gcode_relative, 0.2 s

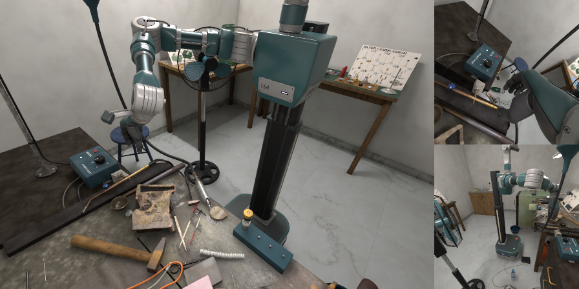R 508 -245 941, 0 0 -100, -3 -100 0, 45, tips 15 17 125, 21 76 125, 4 77 126, -12 77 121, -28 79 109. Base. Camera 765 334 1371, -62 -53 -58, -68 74 5

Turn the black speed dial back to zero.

G91 G1 X24.4 Y-46.6 Z-0.3 A-0.1 B0.1 C-15.2 S44.7
